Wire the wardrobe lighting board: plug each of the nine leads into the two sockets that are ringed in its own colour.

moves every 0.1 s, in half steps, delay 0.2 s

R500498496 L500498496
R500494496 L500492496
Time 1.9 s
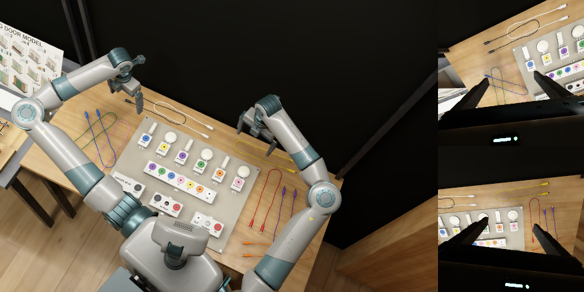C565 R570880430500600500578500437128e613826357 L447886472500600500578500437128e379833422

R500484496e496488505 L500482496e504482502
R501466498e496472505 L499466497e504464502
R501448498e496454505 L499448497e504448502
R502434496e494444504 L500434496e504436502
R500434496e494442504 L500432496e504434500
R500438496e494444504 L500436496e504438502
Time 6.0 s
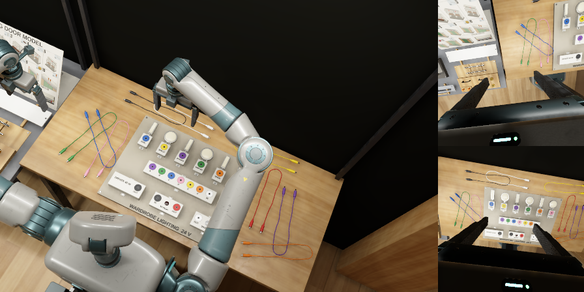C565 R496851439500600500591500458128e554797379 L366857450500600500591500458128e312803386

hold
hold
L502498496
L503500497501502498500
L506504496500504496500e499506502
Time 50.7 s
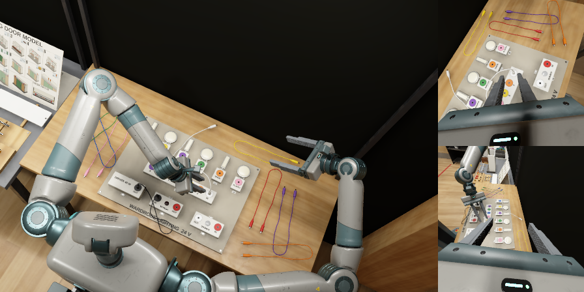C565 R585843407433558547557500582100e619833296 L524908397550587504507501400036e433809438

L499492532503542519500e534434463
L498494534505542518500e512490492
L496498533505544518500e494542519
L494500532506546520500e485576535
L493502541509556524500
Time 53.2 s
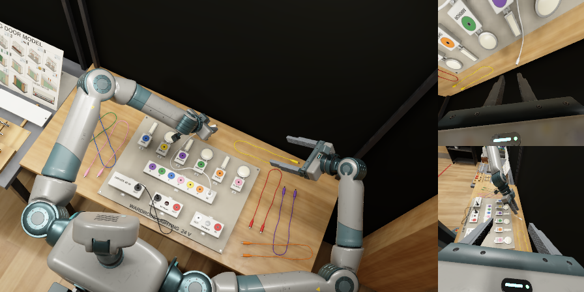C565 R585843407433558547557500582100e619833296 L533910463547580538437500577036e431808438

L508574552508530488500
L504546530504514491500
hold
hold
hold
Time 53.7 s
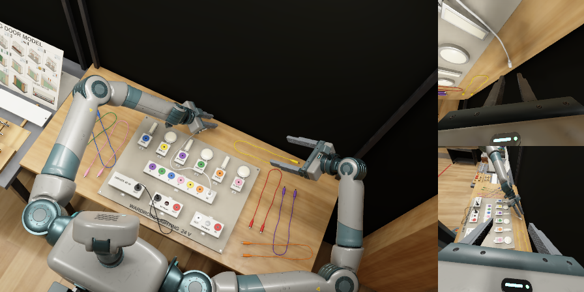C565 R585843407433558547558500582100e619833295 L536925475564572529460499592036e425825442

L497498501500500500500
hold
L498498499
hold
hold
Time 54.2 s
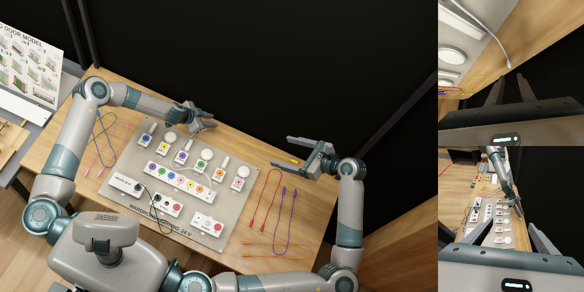C565 R585843407433558547557500582100e619833295 L536925475564571529460499592036e425827442

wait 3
L497518497500500500489
L497538497
L497554497499498497500
L498554499
L498544499
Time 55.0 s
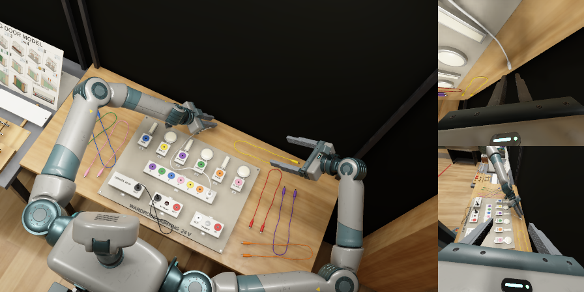C565 R585843406433558547557500582100e619833295 L536928475564571529460499592025e425829442

L496532498
L497518497
L497506497500500500475
hold
hold
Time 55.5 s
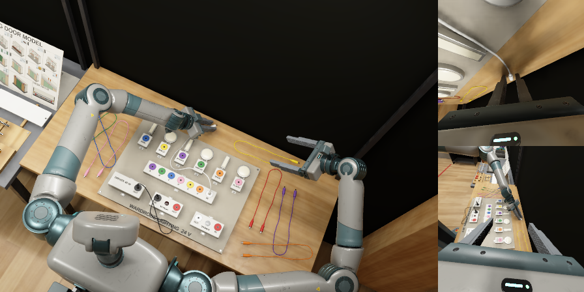C565 R585843407433558547557500582100e619833295 L536936475565571529459500591025e424838442

hold
L497500497
L497484497
L497460497
L499418497
L497382497
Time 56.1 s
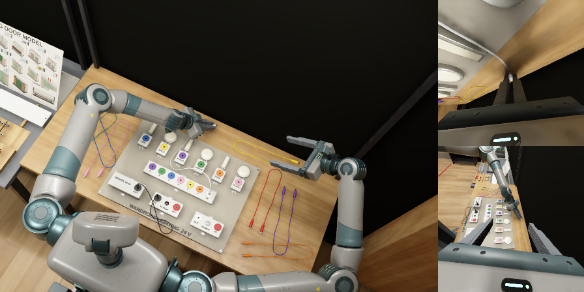C565 R585843407433558547557500582100e619833295 L536936475565571529459500591010e424838442

L495358487498496504500e501366492
L494346473497490507500e494372489
L492348448492482514500e490392487
L491354426489476519500e503394479
L489362407485472524500
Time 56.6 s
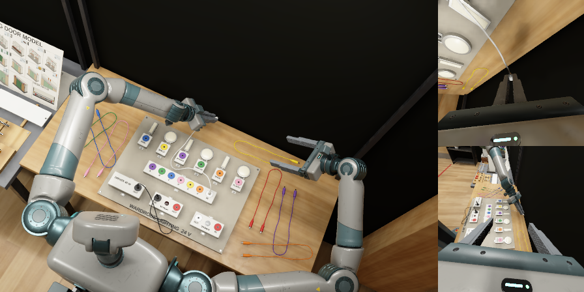C565 R585843406433558547557500582100e619833295 L536914474563571530457500590010e423818442

L488364398484470526500
L488366394482466527500
L486368393480466526500
L485368391478464525500
L485368391476464524500e548404436
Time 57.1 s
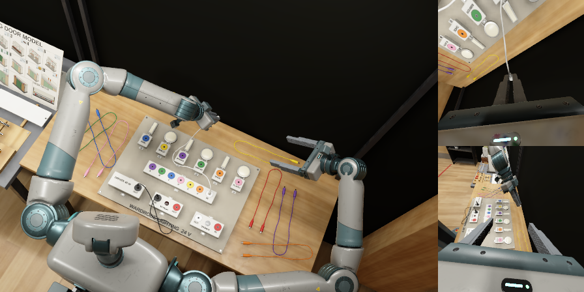C565 R585843406433558547557500582100e619833295 L534885457546582534440500580010e426793435

L488366390474464524500e549412434
L488366390475464522500e547420433
L489368386473464521500e544432434
L487372381472464518500e544440436
L484388368468462518500e540448439
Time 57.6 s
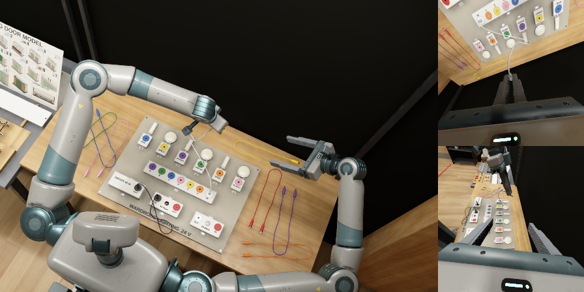C565 R585843407433558547557500582100e619833296 L532858436523593528422500562010e434772422

L475410353466460518500e535456446
L467452339464458517500e529470458
L461490332463458514500e521482472
L457528332464458512500e513494486
L454552337465460509500e509502495
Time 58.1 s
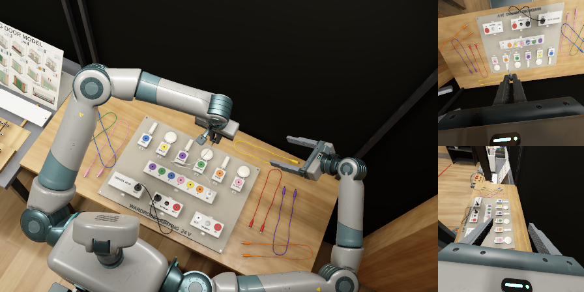C565 R585843406433558547557500582100e619833296 L528837408505599511408500539010e440760409

L453566339466462507500e507508503
L454574342467464505500e508512508
L457582345466464502500e511518514
L460592353464462502500e515528520
L468612374461460498500e520544533
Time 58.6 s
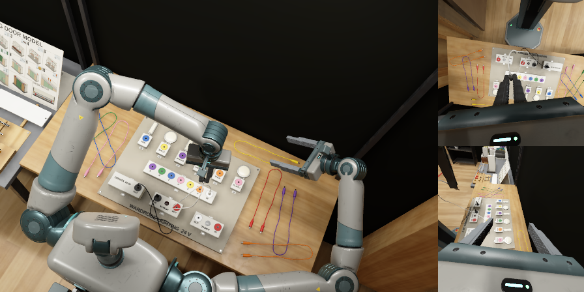C565 R585843407433558547557500582100e619833296 L520846375499599488401500512010e441759407

L479630401460458497500e524564544
L491648441461458494500e526588560
L503656477462458492500e523610571
L514652522463458490500e504632589
L521640555464458488500
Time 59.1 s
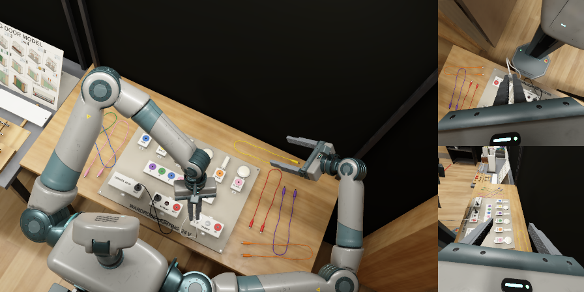C565 R585843406433558547557500582100e619833296 L514870351505593464401500484010e445767412

L524612594467460485500
L525588616470460484500e410662600
L520582607476466485500
L515590579481472489500
L509602535486480492500
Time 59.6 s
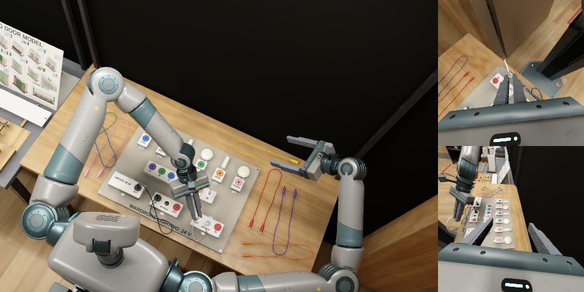C565 R585843407433558547558500582100e619833296 L519897363525580446410500457010e438796433

L505606504490484493500e497604516
L499592487494488495500e508576508
L497572483
L497542488499496497500
hold
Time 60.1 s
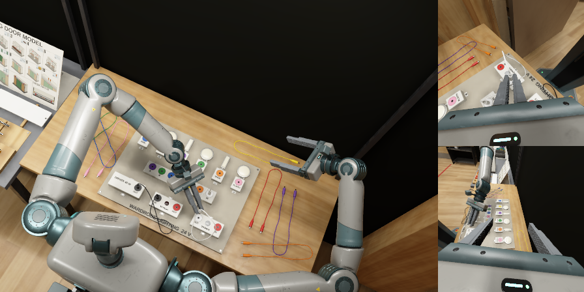C565 R585843406433558547558500582100e619833295 L521917372539571442417499444010e431821440

hold
hold
hold
L496508498501500498500
L496518498499500497500
L496526498
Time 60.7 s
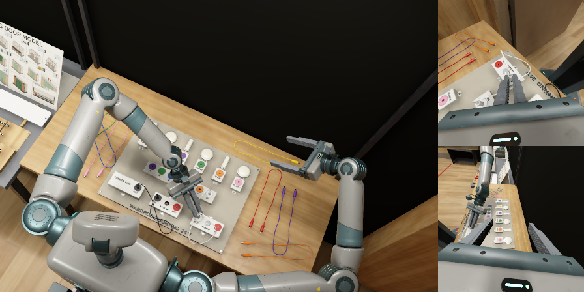C565 R585843406433558547557500582100e619832295 L521922370541571442418500442010e432825440

L497526501
L496528500
L496530500
L496530500
L496522500
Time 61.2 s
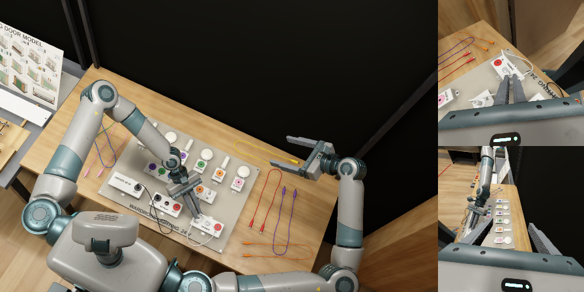C565 R585843406433558547557500582100e619832295 L521926370542569441418500442010e430830441

L496508498
L496498498
L496494498
hold
hold
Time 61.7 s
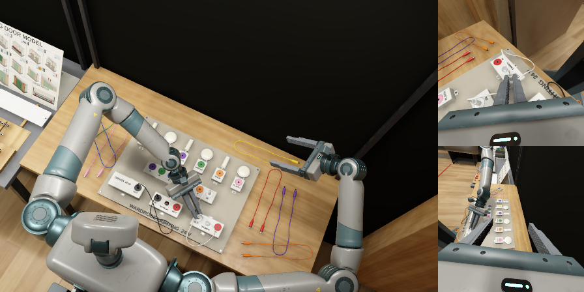C565 R585843406433558547557500582100e619833295 L521927370542569441419500442010e430832441

hold
R502514501493498490460 L496494498500500500516
R510536507486496478460 L496492500
R524568515472492459460 L488482512
R536594523463490444472e492488562 L480468524e466482507
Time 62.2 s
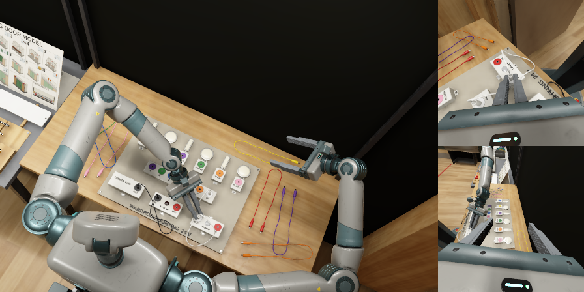C565 R585843406434559546557500582096e619832296 L521926370541570442418500442027e431830441

R547614527458488433500e478468613 L470438539e445464511
R552620525455488425500 L463408545e430446510
R557620525453486420500 L463376543501498498500e422426507
R561616525453488418500 L463356538499494497540e409418503
R563614526456488417500 L444368556499486497540e384434501
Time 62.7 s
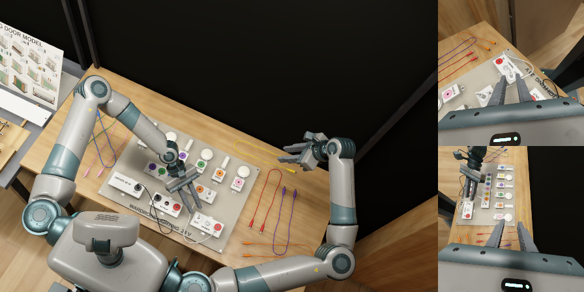C565 R593863411458587525551500586037e616828313 L518918376541570442419500442026e424824442

R565614527459488416500 L420394581496478498540e348460498
R564612528461486415500 L398426606495472498540e310494494
R561612531461486415500 L386446618494468495500e300522483
R562620534465486417500 L379458624495466496500
R561630536467488422500 L381460624495466496500
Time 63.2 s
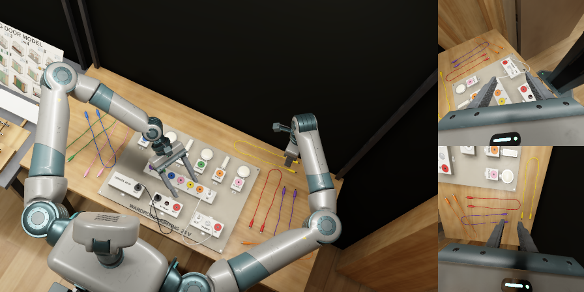C565 R606887416513599493544501590037e606825336 L506894390548569446425501433097e398810442

R555636533475490434500 L381462624495466496500e329526446
R548634530481490450500 L384462623495466496500e341526438
R533612524489492466500 L383462625498466495500e357522432
R522586514496494481500 L383460625498466495500e375522431
R512552508 L381460624498466495500e392522432
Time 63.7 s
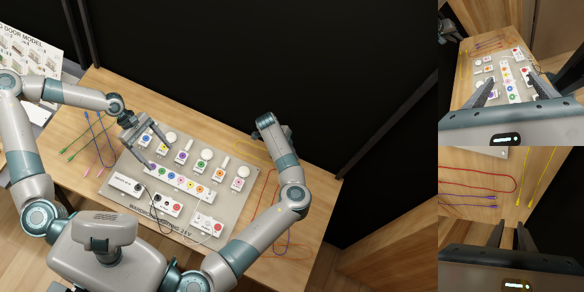C565 R618913424559577475537501593037e591838359 L481886416563565457444500417099e358815433

R505526502502498496500 L381460624498466495500e408520435
R503508499 L383462625498466495500e420518438
L383462625498466495500e435516445
R502500496500500500500 L387464621498468495500
L395464613500470496500
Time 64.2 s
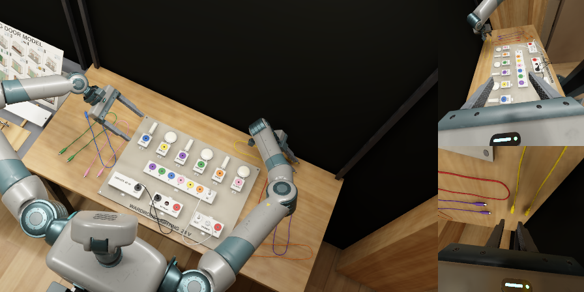C565 R621925426566570475535500594037e584846364 L456878443574562473466500406099e334819418

L416470590499474497500
L438478566501480498500
L466486537
L486492516
hold
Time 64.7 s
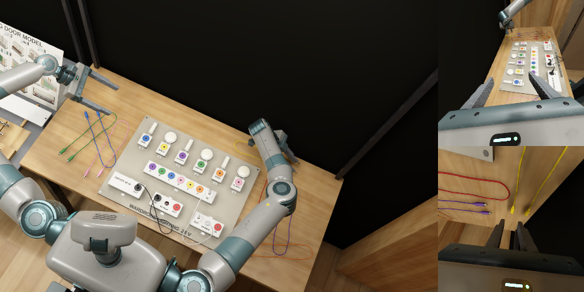C565 R621925426567570475535500594037e584846364 L436872465580559488485500401099e325823410

R499498497
R499498497
hold
hold
hold
R504498495 L504498495
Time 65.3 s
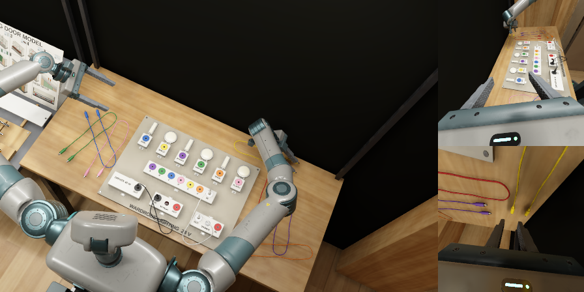C565 R621925426566570475535500594037e584846364 L434871467580559490487500401099e324823409

hold
L504498495
R502500495
R502500496
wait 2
R501518498502500501489
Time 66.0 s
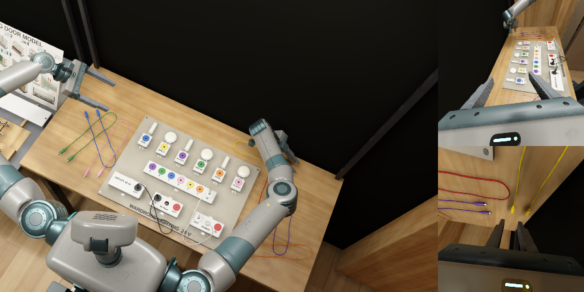C565 R621925426566570475535500594037e585846363 L435871467580559490487500401099e324823409

R499538497
R500554496502502501500
R499556497
R501548498
R501534498
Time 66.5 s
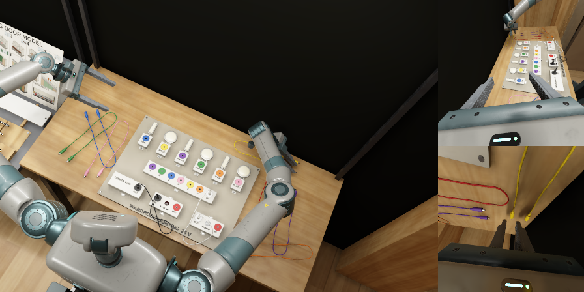C565 R621931426566571475536500593026e584850364 L435871467580559490487500401099e324823409

R502518496
R499506497500500500475 L502496496
R499504497
R501504498
hold
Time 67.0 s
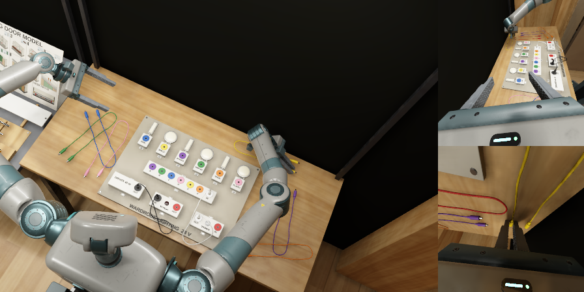C565 R621936426566570474536500593011e581854365 L434871467580559490487500401099e324823409

R501500498
R502484496
R499460497501500503500
R488422492504502506500e529444489
R472388490506504511500
R451366483509508519500
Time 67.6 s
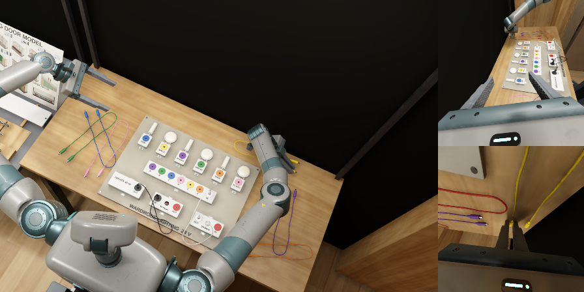C565 R621935426566571474536500593011e582853365 L435871467580559490487500401099e324823409

R430360480510512526500
R399376477515516540500
R367402478522520549500e539444462
R341442479529524559500 Le505494504
R322474482532528565500
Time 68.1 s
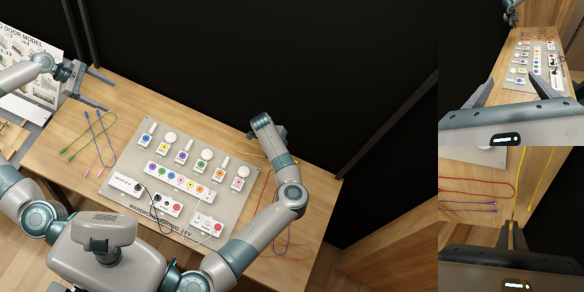C565 R611910424554581477541499591011e592837358 L435871467580559490487500401099e324823409

R313496487538530567500
R310510490542530569500
R309512492545530566500
R310510494548530565500
R310508494551528562500
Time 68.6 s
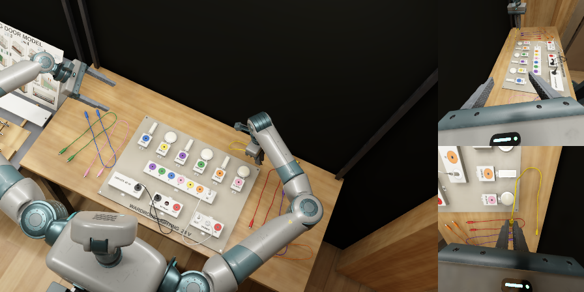C565 R576904421513599493557498582011e600836347 L435871467580559490487500401099e324822409

R312506495552528560500
R315506492555528557500
R322506482556528556500
R344514452551524549500
R373526422544518539500
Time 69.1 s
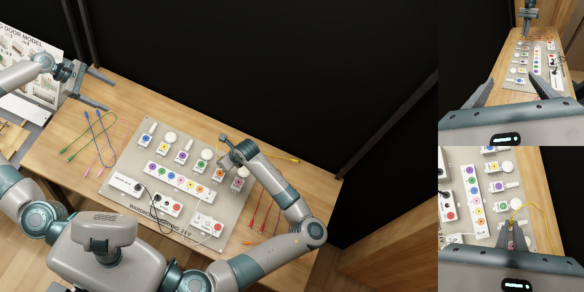C565 R538906421475592530573498568011e606852333 L435871467580559490487500401099e324822409

R416548408530512526500
R452566411517506516500
R482572437508502508500
R495566463e496534455
R501544483
